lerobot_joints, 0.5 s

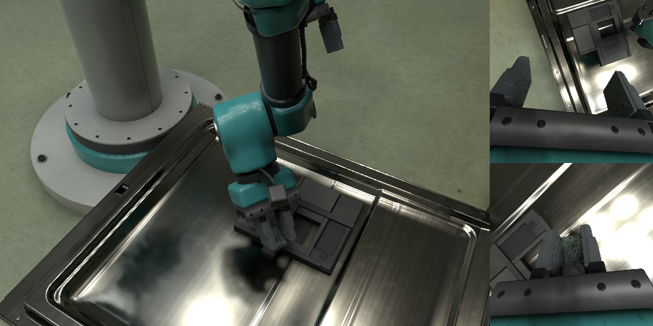R joints 26 109 68 30 -51 160, 487 -328 78, 47 -41 -78, -66 -75 0, 25. L joints -17 102 101 4 -54 151, 454 -60 244, 50 -38 -78, -61 -80 0, 94. Camera 577 -712 681, -24 63 -74, 94 34 -1
{"right_j1.pos": 25.5, "right_j2.pos": 109.5, "right_j3.pos": 68.0, "right_j4.pos": 30.0, "right_j5.pos": -51.5, "right_j6.pos": 159.6, "right_grip.pos": 27, "left_j1.pos": -17.2, "left_j2.pos": 102.0, "left_j3.pos": 101.4, "left_j4.pos": 4.3, "left_j5.pos": -54.0, "left_j6.pos": 150.9, "left_grip.pos": 100}

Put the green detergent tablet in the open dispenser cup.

{"right_j1.pos": 24.0, "right_j2.pos": 111.0, "right_j3.pos": 68.7, "right_j4.pos": 15.2, "right_j5.pos": -47.9, "right_j6.pos": 154.6, "right_grip.pos": 23, "left_j1.pos": -17.2, "left_j2.pos": 102.0, "left_j3.pos": 101.4, "left_j4.pos": 4.3, "left_j5.pos": -54.0, "left_j6.pos": 150.9, "left_grip.pos": 100}
